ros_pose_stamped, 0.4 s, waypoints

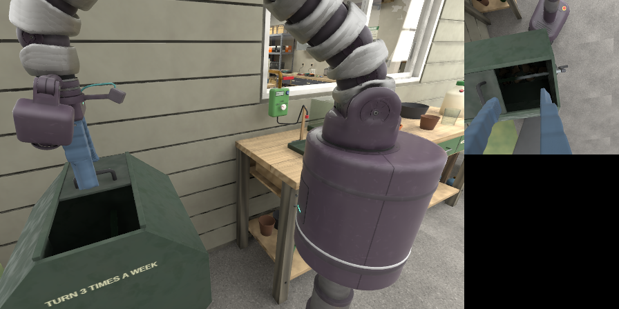R 607 226 293, 1 0 -100, -62 78 0, 96. Camera 217 581 545, 19 -89 -41, -98 -20 -1
pose: {position: {x: 0.6070, y: 0.2259, z: 0.2927}, orientation: {x: -0.331, y: 0.944, z: -0.001, w: 0.003}}
gripper: {position: 0.0958}

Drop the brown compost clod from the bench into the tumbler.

pose: {position: {x: 0.6062, y: 0.2249, z: 0.2920}, orientation: {x: -0.331, y: 0.944, z: -0.001, w: 0.002}}
